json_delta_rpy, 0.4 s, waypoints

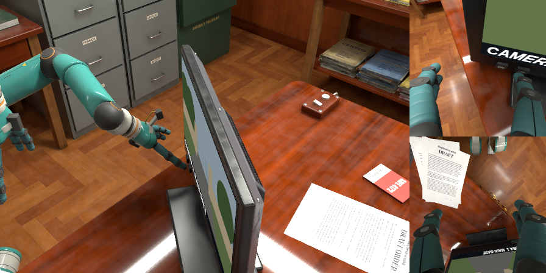R 427 -103 281, 0 0 -100, 0 100 0, 126, tips 0 -75 146, 12 74 147, -12 74 147. L 732 178 79, 65 26 -71, 37 -93 -1, 126, tips 0 75 145, 12 -74 147, -12 -74 147. Camera 788 -707 850, 3 77 -63, 100 -4 0

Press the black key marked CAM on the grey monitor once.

{"left": {"position": {"x": 3.0, "y": -0.8, "z": 0.0}, "rotation": {"roll": 0.0, "pitch": -0.1, "yaw": -0.1}, "thumb": {"thumb_x": 0.0, "thumb_y": -0.1, "thumb_z": 0.0}}}
